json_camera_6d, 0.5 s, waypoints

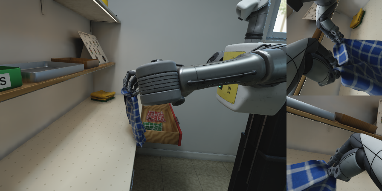R -105 -52 972, -52 85 7, -81 -51 27, 0, tips 17 40 134, 24 55 136, 6 56 136, -11 51 132. L -54 -14 845, -62 75 22, 45 57 -69, 0, tips 18 -43 133, 24 -59 135, 6 -60 135, -11 -56 131. Base. Camera 1313, 7 -96 -26
{"right": {"position": [-0.105, -0.052, 0.972], "rotation": [-0.268, -0.089, -0.959, -0.814, -0.512, 0.275], "gripper": 0.000, "thumb": [0.017, 0.040, 0.134], "index": [0.024, 0.055, 0.136], "middle": [0.006, 0.056, 0.136], "ring": [-0.011, 0.051, 0.132]}, "left": {"position": [-0.054, -0.014, 0.845], "rotation": [0.643, 0.325, 0.694, 0.450, 0.572, -0.685], "gripper": 0.000, "thumb": [0.018, -0.043, 0.133], "index": [0.024, -0.059, 0.135], "middle": [0.006, -0.060, 0.135], "ring": [-0.011, -0.056, 0.131]}, "base": [0.000, 0.000, 0.000]}

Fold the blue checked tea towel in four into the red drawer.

{"right": {"position": [-0.153, -0.076, 0.998], "rotation": [-0.070, -0.048, -0.996, -0.887, -0.454, 0.084], "gripper": 0.000, "thumb": [0.018, 0.052, 0.131], "index": [0.023, 0.047, 0.133], "middle": [0.006, 0.051, 0.133], "ring": [-0.011, 0.051, 0.132]}, "left": {"position": [-0.072, -0.041, 0.889], "rotation": [0.547, 0.260, 0.796, 0.562, 0.590, -0.579], "gripper": 0.000, "thumb": [0.018, -0.050, 0.131], "index": [0.023, -0.055, 0.133], "middle": [0.006, -0.058, 0.134], "ring": [-0.011, -0.057, 0.131]}, "base": [0.000, 0.000, 0.000]}
